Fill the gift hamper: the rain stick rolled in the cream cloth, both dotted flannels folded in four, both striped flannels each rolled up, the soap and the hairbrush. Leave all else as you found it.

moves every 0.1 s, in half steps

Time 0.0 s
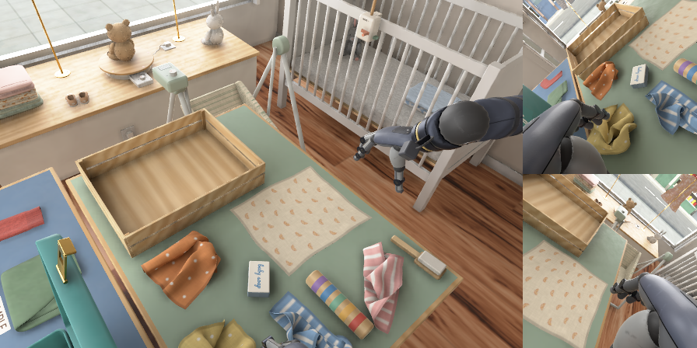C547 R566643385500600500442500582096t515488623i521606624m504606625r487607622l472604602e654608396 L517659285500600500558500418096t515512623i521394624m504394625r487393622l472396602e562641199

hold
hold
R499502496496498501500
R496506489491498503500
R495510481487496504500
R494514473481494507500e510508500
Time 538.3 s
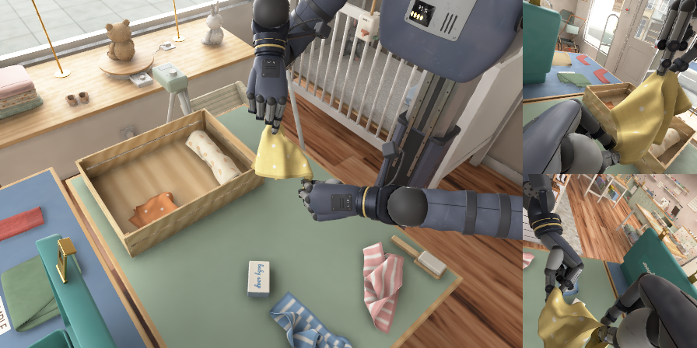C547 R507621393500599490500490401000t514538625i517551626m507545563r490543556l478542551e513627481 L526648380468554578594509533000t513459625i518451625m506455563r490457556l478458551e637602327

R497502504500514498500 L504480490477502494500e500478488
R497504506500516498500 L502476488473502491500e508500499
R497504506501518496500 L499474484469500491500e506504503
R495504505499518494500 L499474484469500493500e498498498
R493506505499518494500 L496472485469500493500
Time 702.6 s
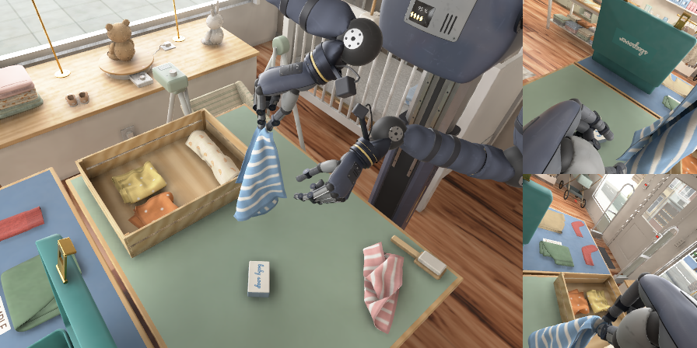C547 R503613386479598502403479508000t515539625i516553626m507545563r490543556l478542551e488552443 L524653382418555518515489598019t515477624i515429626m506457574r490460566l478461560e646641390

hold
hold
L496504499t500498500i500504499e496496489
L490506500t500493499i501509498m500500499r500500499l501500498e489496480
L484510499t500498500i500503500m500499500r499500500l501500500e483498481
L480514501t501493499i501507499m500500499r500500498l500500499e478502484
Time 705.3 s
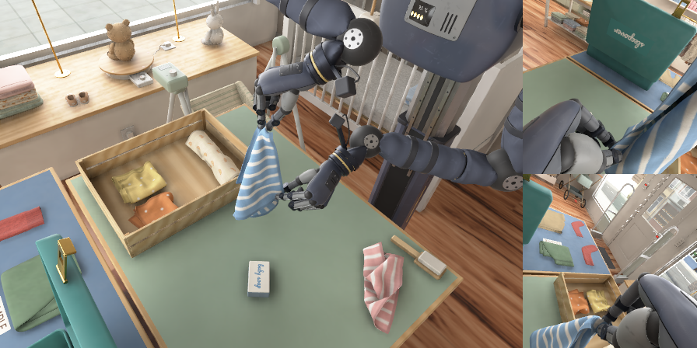C547 R503613386479598502403479508000t515539625i516553626m507545563r490543556l478542551e488552443 L514660382418555518515489598000t515460626i516445626m506457574r490460566l479461560e636641387

Lt501487495i502515495m500500497r500500497l500500497
Lt502483493i504519493l501500497
Lm500500497r500500497
Lm500500497r500500497l501499497
Lm500500497
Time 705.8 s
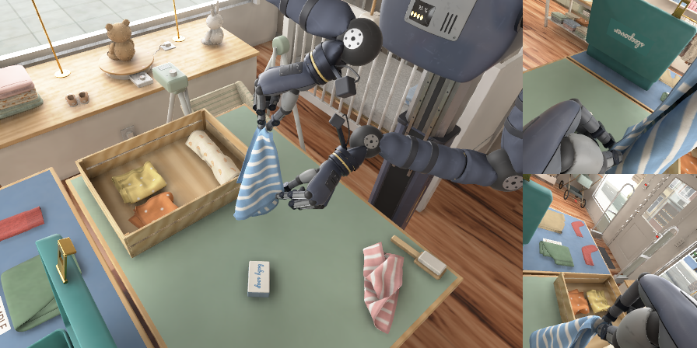C547 R503613386479598502403479508000t515539625i516553626m507545563r490543556l478542551e488552443 L514660382418555518515489598000t515461625i516447626m506456570r490460562l479460555e636641387

Lm500500497r500500497l500500498
Lm500500497r500500497l500500498
Lm500500497l500500498
Lm500500497r500499497l500499498
Lm500500497l500499498
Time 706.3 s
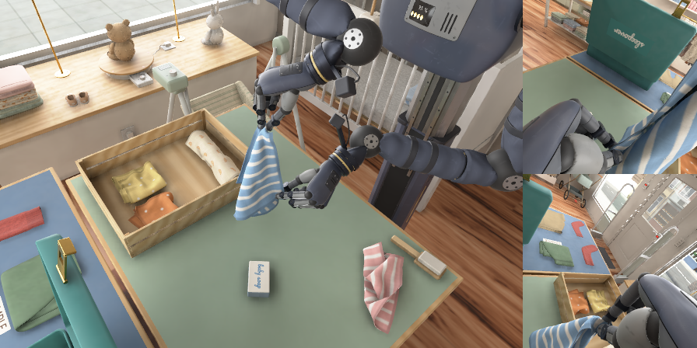C547 R503613386479598502403479508000t515539625i516553626m507545563r490543556l478542551e488552443 L514660382418555518515489598000t515461625i516447626m506456565r490459558l479460552e636641387

Lm500499498
Lr499499499l500499499
Lm500499499
Lr500498499
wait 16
R498500502500498500500 L503498496496504497500
R495500503500494500500e496484510 L503496492493506495500
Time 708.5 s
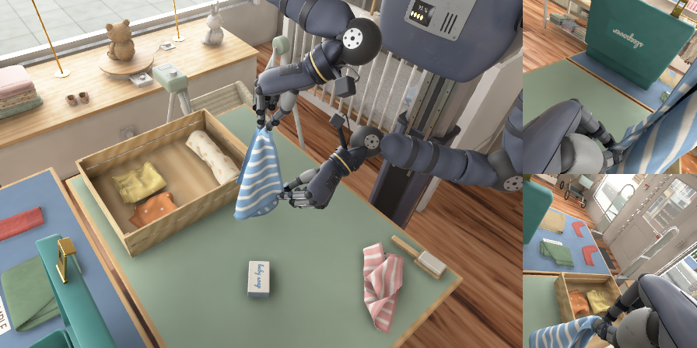C547 R502613387479598502402479507000t515539625i516553626m507545563r490543556l478542551e488552443 L514660382419556519516491598000t516460625i516447626m506455563r490457556l478458551e636641387

R493502507500488500500 L504492487489510492500
R492504511498484500500 L507488483486516490500
R492506513498482498500 L508486479484520489500
R490506513498482498500 L508484477484520487500
R488508512498480498500 L508482475482520487500
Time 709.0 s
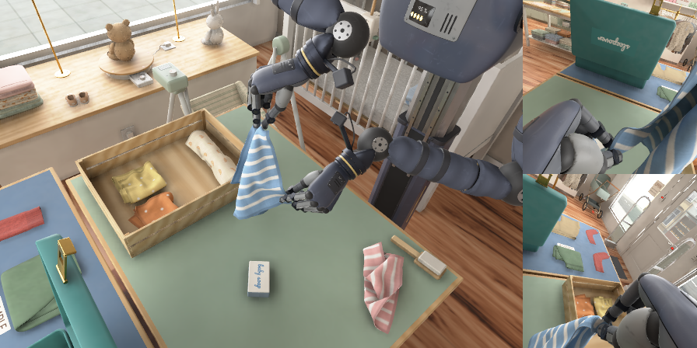C547 R500615389480598497402480492000t515539625i516553626m507545563r490543556l478542551e485550450 L516657377429567522530501595000t516460625i516447626m506455563r490457556l478458551e637639376

R488510514498480498500 L510480475482520485500e498476437
R487512516498480500500 L510480475482520485500e497474435
R489514516498480500500 L508478475482522487500
R490516514498480498500 L508476475482522487500
R490516514498482498500 L508472477482522487500
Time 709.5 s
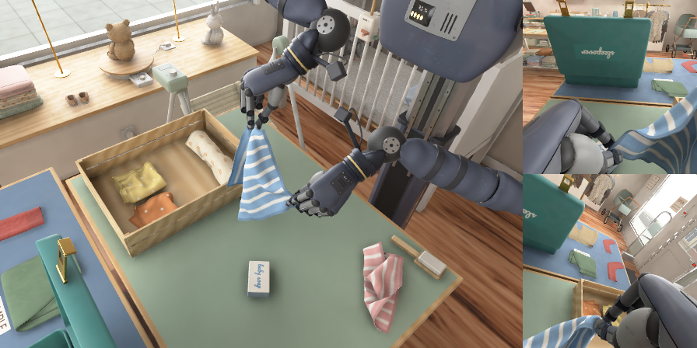C547 R497618392482598493405481476000t515539625i516553626m507545563r490543556l478542551e481550460 L519652371441578522547511588000t516460625i516447626m506455563r490457556l478458551e636633360

R490518514498482498500 L506472477482520485500
R491520515498480498500e491502541 L506472479482520485500
R492522513498480500500e492504539 L506472479482520487500
R492522511498480500500t502517493e494504536 L505470481482522487500
R492522509498480498500 L503470482482522487500
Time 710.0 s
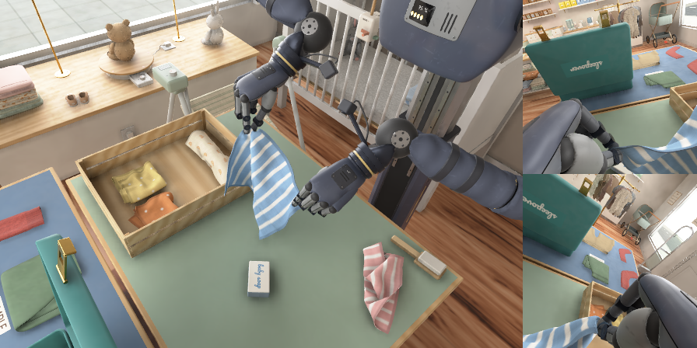C547 R495624396485598489410482460000t515539625i516553626m507545563r490543556l478542551e479551471 L521645365456588518564517574000t516460625i516447626m506455563r490457556l478458551e633625347

R495520507496480497500 L501470484482520487500
R497522506496480497500 L500470486482520485500
R495522505498480500500 L500470486482520485500
R495520503498480500500 L500472488482520487500
R498520502498480498500 L500474490482520487500
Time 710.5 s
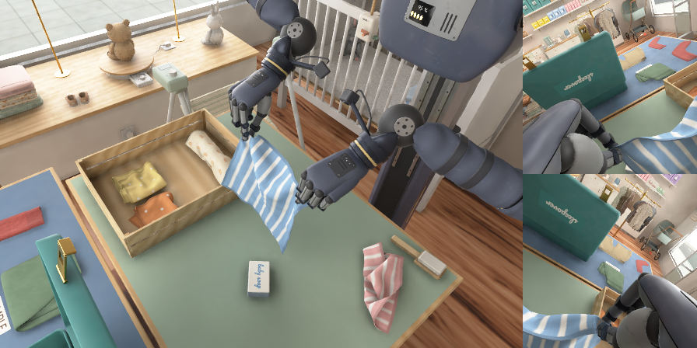C547 R494630397490598484420482443000t515539625i516553626m507545563r490543556l478542551e477554480 L522637360471595509581519556000t516460625i516447626m506455563r490457556l478458551e628616338

R500518502498482498500 L500476490482520487500
R500514502498484498500 L497478491486518490500
R500510500498488500500 L497484495489512492500
R500508500498492500500e501498504 L498490498491508492500
R500504500e500494502 L500494500495506495500e491486490
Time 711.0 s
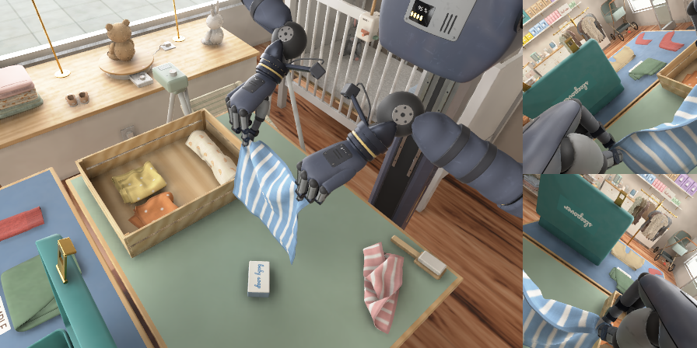C547 R494633397493598482427482434000t515539624i516552626m507545563r490543556l478542551e477555484 L522633359481598500588517544000t516460625i516447626m506455563r490457556l478458551e624610333

R500500500500498500500e500496502
hold
hold
L500500500
hold
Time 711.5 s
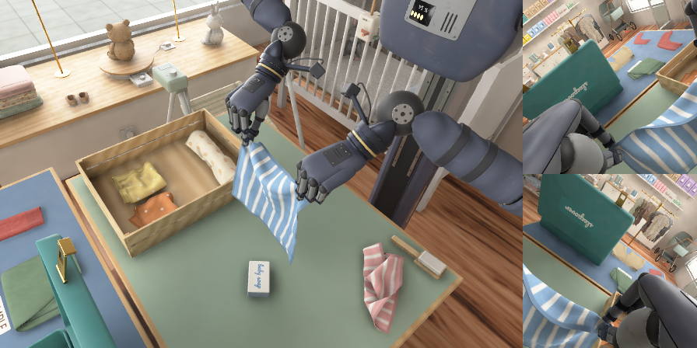C547 R494633397493598482427483434000t515539624i516552626m507545563r490543556l478542551e477555485 L522633359481598501589517543000t516460625i516447626m506455563r490457556l478458551e623609332

hold
hold
hold
hold
hold
hold
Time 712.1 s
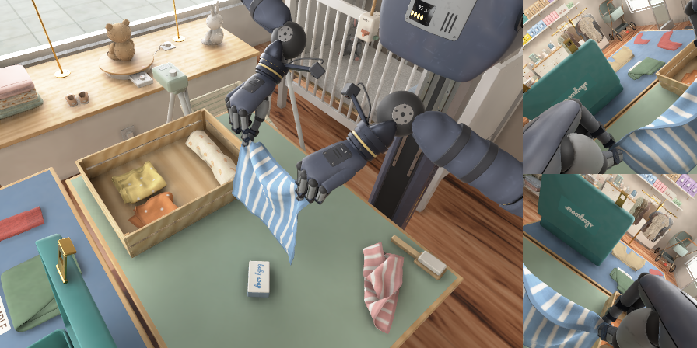C547 R494633397493598482427483434000t515539624i516552626m507545563r490543556l478542551e477555485 L522633359481598501589517543000t516460625i516447626m506455563r490457556l478458551e623609332

hold
R498508500 L500510498
R498520500 L501520494
R496532501 L503532492
R495538503 L505538493
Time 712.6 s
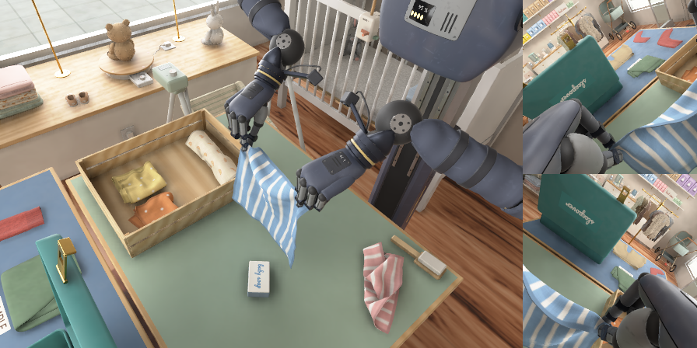C547 R493637397493598482427483434000t515539624i516552626m507545563r490543556l478542551e477557484 L522637358481598501589517543000t516460625i516447626m506455563r490457556l478458551e625610333

R501542506 L508542499500500502500
R511542510498500502500 L511542506497500504500
R525538518495500505500e503550509 L524538516497500506500
R536534528495500507500e506558515 L536534526495500507500
R540530531495500507500e507550509 L541530531495500507500
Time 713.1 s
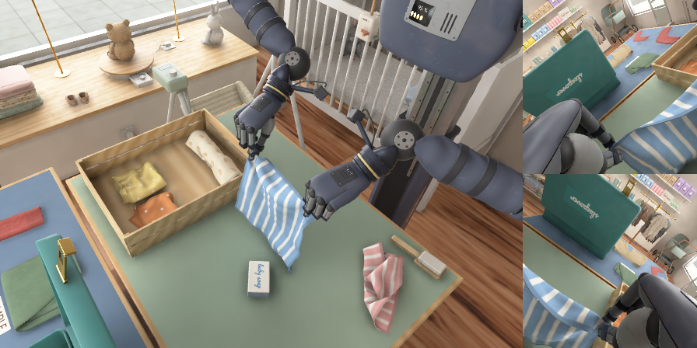C547 R498648402489597479428478434000t515539624i516552626m507545563r490543556l478542551e478569485 L528648361477597498588522542000t516460625i516447626m506455563r490457556l478458551e633615336

R541524531494500509500e506540503 L541526531495500507500
R542522529494500509500 L540522529494500509500
R542524529495500507500e511548508 L540522529494500509500
R540524529495500507500e513556518 L540524529495500507500
R538524529495500507500 L540526529495500505500
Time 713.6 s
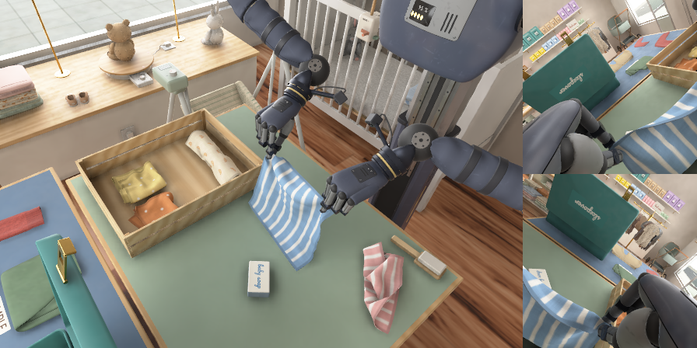C547 R509654409482595475430470436000t515539625i516552626m507545563r490543556l478542551e480581488 L538654369470595493586530541000t516460625i516447626m506455563r490457556l478458551e644619342

R536528528495500505500e516552513 L538528531495500505500e536510518
R536530526495500505500e519552517 L536530528497500506500
R536532526497500506500 L536532526497500506500
R536532526497500506500 L536534526497500506500
R534534526495500505500e522546512 L535534524495500505500
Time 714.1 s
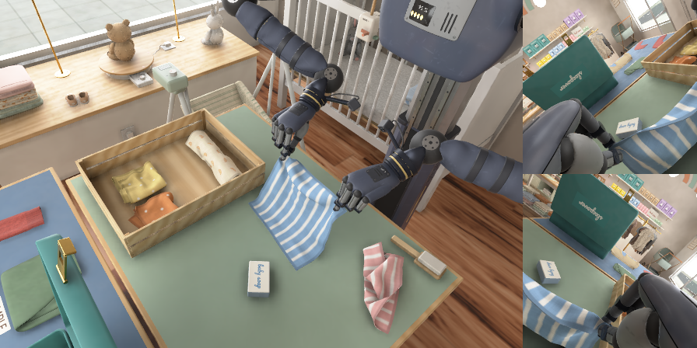C547 R518662416478593471432464437000t515539625i516552626m507545563r490543556l478542551e485594490 L548663376465593490584536540000t516460625i516447626m506455563r490457556l478458551e654622347

R534534526495500505500e529550521 L535534524495500505500
R534536526495500505500e530548517 L534534526495500505500
R532536526495500507500e530546515 L534536526495500507500
R533536524495500507500e534546518 L533536524495500507500
R533536524497500508500e534544516 L533536524495500507500
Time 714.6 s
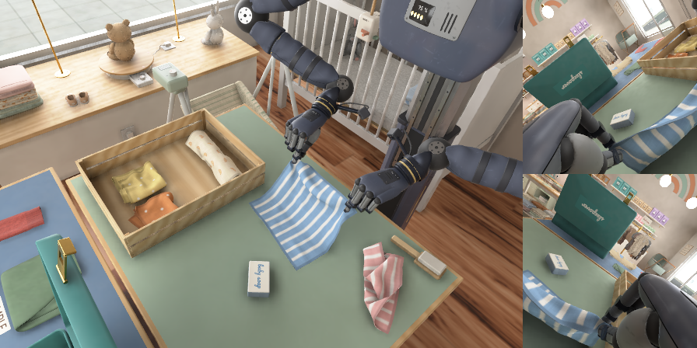C547 R526672423472590467434457439000t515539625i516552626m507545563r490543556l478542551e493607495 L556672382459590485582543538000t516460625i516447626m506455563r490457556l478458551e662623354

R533538524495500507500e536542516 L531536523495500507500
R533538524495500507500e539540521 L531538523495500507500
R533538524495500507500e538536516 L531538523495500507500
R531538523495500507500e538536516 L533540524497500508500
R531540523495500507500e539534519 L531540523497500508500
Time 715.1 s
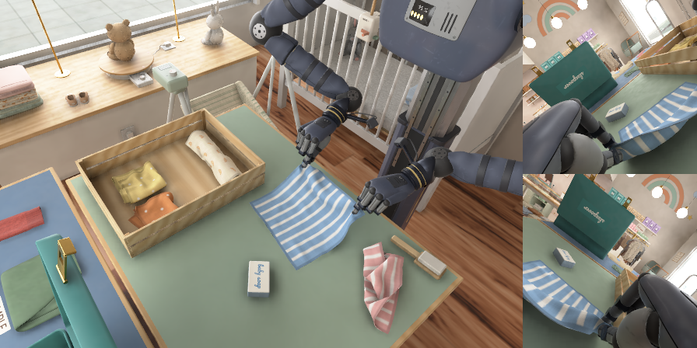C547 R535682429466586462437450441000t515539625i516552626m507545563r490543556l478542551e503617499 L564682388453587482579550536000t516460625i516447626m506455563r490457556l478458551e668625361

R529540521495500505500e540532515 L529540521495500505500
R529540521495500505500e542530515 L529540521495500505500
R527540521495500507500e544530517 L529542521495500507500
R525538520497500508500e541526511 L525538518495500507500
R521534518497500506500 L522534516495500505500
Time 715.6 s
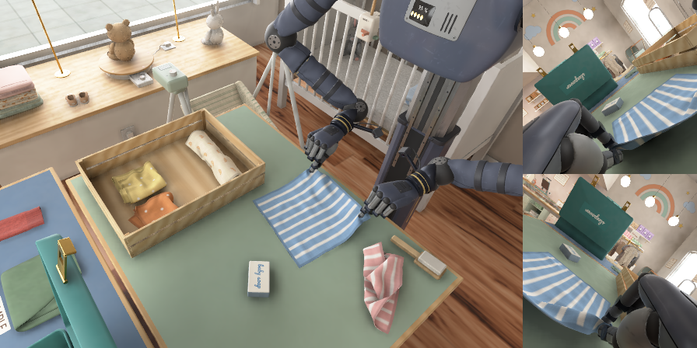C547 R541691434462583459440444443000t515539625i516552626m507545563r490543556l478542551e515625503 L571691393449583478576556534000t516460625i516447626m506455563r490457556l478458551e669627366

R516528513497500504500 L516528513497500504500
R513522508497500504500 L511520508
L505510505500500502500
L502504502
R500500500
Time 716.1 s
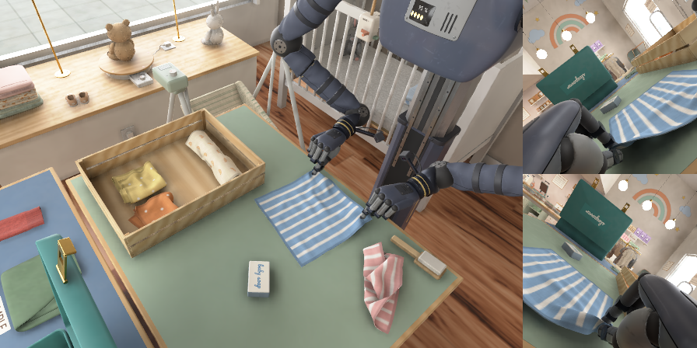C547 R544695436459581458442441444000t515539625i516552626m507545563r490543556l478542551e519628503 L573696395447581477574558533000t516460625i516447626m506455563r490457556l478458551e669628369

hold
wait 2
Rt502515495i503484494m500500501r500499501l500500501 Lt500485494i502515494m500500501r499500501
Rt501505497i501495497m500499505r500498503 Lt500496497i501504498m500501505r500502503l501502502
Rt500494499i498508499m500501507r500499505l501498505 Lt499507499i499492499m500501509r500503506l501502505
Rt499490500i497513500m499499509r500499506l501497507 Lt499511500i499488500m500499507r500502508l501502507
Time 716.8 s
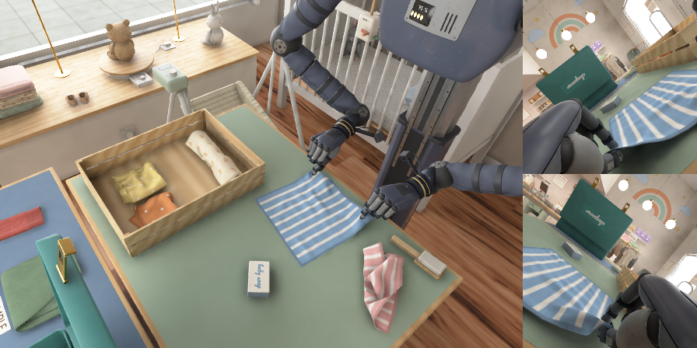C547 R544696436459581458442441444000t515537624i517556625m507545569r490542560l478540554e519628503 L573696395447581477574558533000t516463624i516444625m506456570r490460560l479460554e669628369

Rt499488501i497514500m499499507r500499504 Lt499512500i499486499m500500502l500501506
Rt500493501i499508500m500499504r500500502l500499504 Lt499507500i499493500m500500502r500500504
Rt500498500i499502500r500500502 Lt500502500m500500502
Rr500500502
Rr500500502 Lm500500502
hold
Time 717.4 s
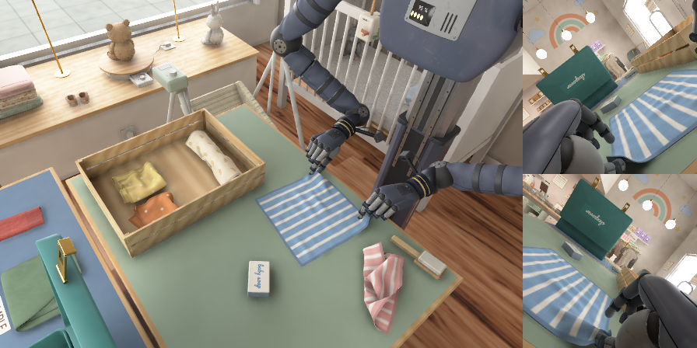C547 R544696436459581458442441444012t515528624i515566626m507544574r490541564l478539559e519628503 L573696395447581477574558533012t515472624i515434625m506455573r490460566l479461559e669628369

Rr500499501 Lm500501501
Rr500499501
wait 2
R504500503t500493500i500506500 L506498503t500507500i500493500
R509498508 L511498506
R516494511t500495500 L514494510i500495500
R518490511i500502500 L516490513t500502500
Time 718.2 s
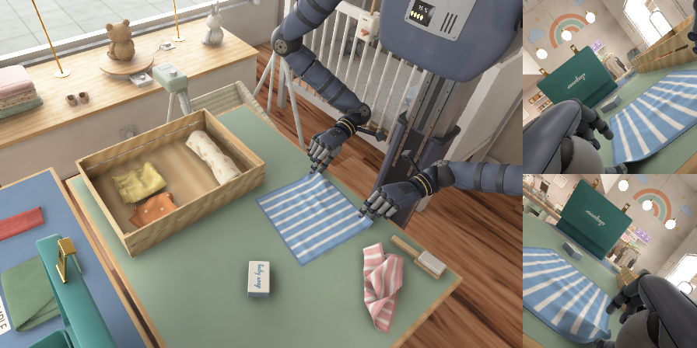C547 R545695437459581458442441444021t515522624i515571626m507544574r490540566l478539559e520628504 L575695396447581477574558533021t515478624i515428625m507457574r490460566l479461559e670628369

R514484510e509498520 L514484510
R509478508500500498500e506494527 L511478506500500498500
R502466500503502492500 L502468500505498495500
R495454495508506487500 L495456495510498489500
R489452492513508482500 L489452492517498485500
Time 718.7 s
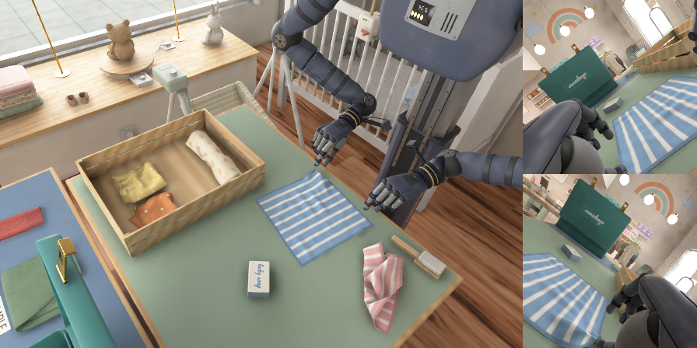C547 R547689438462583460439445444021t515521624i515572626m507544574r490540566l478539559e519626509 L577689398449583478576555535022t515479624i515428625m507457574r490460566l479461559e674625368

R484458489514508478500 L486456488519498481500e503482470
R480472485513508480500 L480472485519500481500
R475488480511508482500 L471488479517500483500
R468500472511508482500 L460500471515498484500
R459502465511508484500e471486481 L449502465514498486500
